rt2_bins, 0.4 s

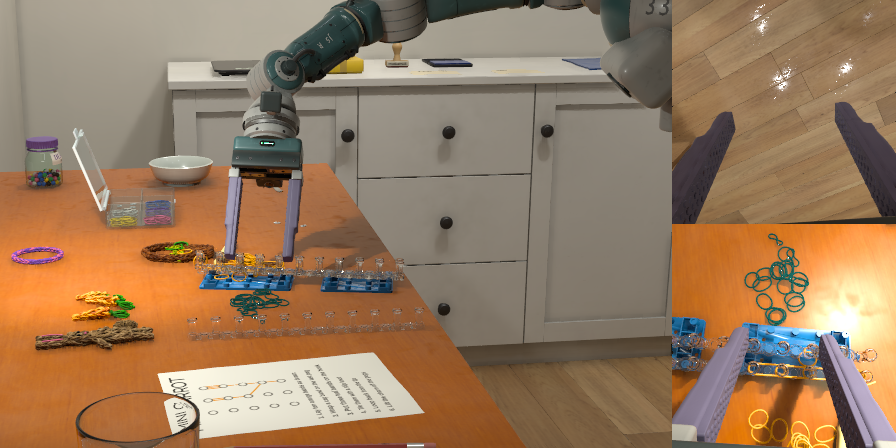R 503 -341 42, 53 32 -79, 54 -84 3, 56. L 392 300 40, 4 -4 -100, -92 -38 -2, 80. Camera 1454 477 396, -78 -58 -25, -60 80 0

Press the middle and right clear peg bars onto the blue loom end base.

0 129 128 128 124 135 129 107 128 128 128 128 128 128 0
